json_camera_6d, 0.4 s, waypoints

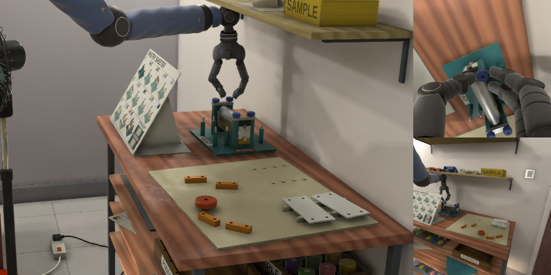R 79 -159 2335, 2 96 29, 99 1 -11, 22, tips 0 -23 176, 15 22 178, -15 22 177. Base. Camera 1464, 4 -95 -30
{"arm": {"position": [0.079, -0.159, 2.335], "rotation": [0.112, -0.292, 0.950, 0.993, 0.013, -0.113], "gripper": 0.022, "thumb": [0.000, -0.023, 0.176], "index": [0.015, 0.022, 0.178], "middle": [-0.015, 0.022, 0.177]}, "base": [0.000, 0.000, 0.000]}

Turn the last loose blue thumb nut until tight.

{"arm": {"position": [0.080, -0.157, 2.333], "rotation": [-0.707, -0.238, 0.666, 0.707, -0.238, 0.666], "gripper": 0.024, "thumb": [0.000, -0.024, 0.176], "index": [0.015, 0.022, 0.178], "middle": [-0.015, 0.022, 0.177]}, "base": [0.000, 0.000, 0.000]}
